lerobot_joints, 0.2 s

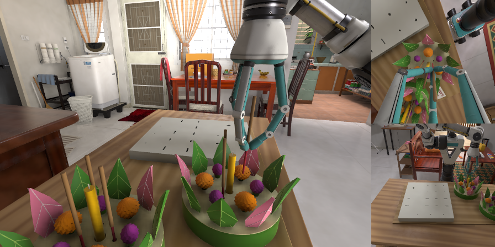R joints 141 10 -110 95 -53 77 131, 452 108 947, 0 -1 -100, -55 84 -1, 2, tips 0 -7 199, 7 3 200, -6 3 200. Torso joints 188. Camera 490 442 1105, 22 -91 -35, -97 -23 0
{"j1.pos": 140.8, "j2.pos": 9.6, "j3.pos": -110.0, "j4.pos": 95.5, "j5.pos": -52.9, "j6.pos": 77.3, "j7.pos": 131.5, "grip.pos": 1, "thumb_x.pos": 0.0, "thumb_y.pos": -7.0, "thumb_z.pos": 199.2, "index_x.pos": 6.5, "index_y.pos": 3.3, "index_z.pos": 199.7, "middle_x.pos": -6.5, "middle_y.pos": 3.0, "middle_z.pos": 199.6, "t1.pos": 187.6}

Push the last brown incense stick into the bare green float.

{"j1.pos": 139.1, "j2.pos": 9.4, "j3.pos": -111.9, "j4.pos": 97.6, "j5.pos": -54.8, "j6.pos": 73.5, "j7.pos": 133.5, "grip.pos": 0, "thumb_x.pos": 0.0, "thumb_y.pos": -0.6, "thumb_z.pos": 196.8, "index_x.pos": -1.7, "index_y.pos": -2.3, "index_z.pos": 196.0, "middle_x.pos": 1.8, "middle_y.pos": -2.6, "middle_z.pos": 196.0, "t1.pos": 187.7}
